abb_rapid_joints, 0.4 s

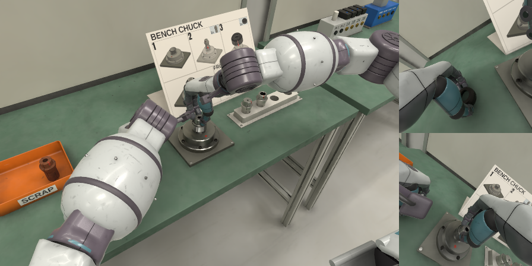R joints 132 6 -85 98 58 -87 77, 709 261 105, 5 -1 -100, 97 25 5, 19, tips 21 38 153, 30 75 155, 5 78 155. L joints 138 81 -101 120 59 -73 66, 686 453 24, -1 0 -100, -92 -38 1, 49, tips 21 -23 153, 30 -93 155, 5 -91 154. Torso joints 283. Camera 111 528 669, 66 -30 -69, -39 -92 3
T_ROB_R: MoveAbsJ [132.2,6.1,-85.4,98.1,57.8,-86.7,77.1], vmax, fine, tool0;
T_ROB_R: g_MoveTo 18.7;
T_ROB_R: Set_thumb [21.2,37.6,152.8];
T_ROB_R: Set_index [29.6,75.2,154.6];
T_ROB_R: Set_middle [5.1,78.2,154.9];
T_ROB_L: MoveAbsJ [138.2,81.0,-101.0,120.2,59.1,-73.5,66.4], vmax, fine, tool0;
T_ROB_L: g_MoveTo 48.9;
T_ROB_L: Set_thumb [21.4,-22.5,153.0];
T_ROB_L: Set_index [30.0,-92.7,154.5];
T_ROB_L: Set_middle [5.2,-90.9,154.1];
Set_torso [282.7];

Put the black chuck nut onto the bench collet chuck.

T_ROB_R: MoveAbsJ [132.4,6.1,-85.1,98.0,58.1,-87.0,76.9], vmax, fine, tool0;
T_ROB_R: g_MoveTo 21.8;
T_ROB_R: Set_thumb [21.2,36.4,152.9];
T_ROB_R: Set_index [30.0,77.3,154.9];
T_ROB_R: Set_middle [5.1,80.2,155.4];
T_ROB_L: g_MoveTo 33.9;
T_ROB_L: Set_thumb [23.5,-49.3,147.1];
T_ROB_L: Set_index [29.2,-74.8,150.6];
T_ROB_L: Set_middle [6.3,-82.0,152.2];
